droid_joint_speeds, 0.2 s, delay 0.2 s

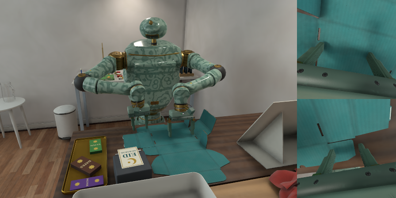R joints 88 43 -88 115 106 -100 103, 469 -155 23, 2 6 -100, 0 -100 -6, 58. L joints 98 15 -98 85 101 -91 100, 574 37 22, 18 0 -98, -1 -100 0, 107. Torso joints 206. Base. Camera 1383 -303 518, -92 19 -34, 21 98 0

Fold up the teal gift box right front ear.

[0.00, 0.00, 0.00, 0.00, 0.00, 0.00, 0.00, 0.48, 0.02, 0.02, -0.01, 0.07, 0.02, -0.02, 0.05, 0.03, 0.000, 0.000, 0.000, 0.00]
